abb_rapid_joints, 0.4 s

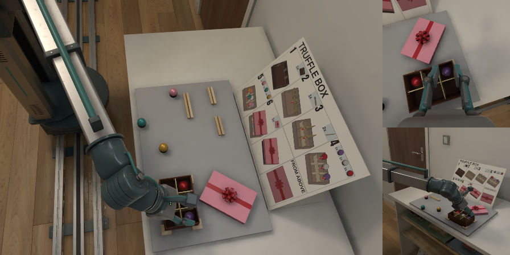R joints 71 85 215 212 -144 65 -66, 479 -874 82, 62 -17 -77, -26 -97 0, 33. Torso joints 642. Camera 388 -1014 837, 17 45 -88, 98 -18 9
MoveAbsJ [71.0,85.1,215.5,211.7,-144.2,64.9,-65.5], vmax, fine, tool0;
g_MoveTo 33.4;
Set_torso [642.4];

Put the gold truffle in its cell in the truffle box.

MoveAbsJ [70.9,85.0,205.2,201.4,-143.2,63.3,-64.8], vmax, fine, tool0;
g_MoveTo 36.4;
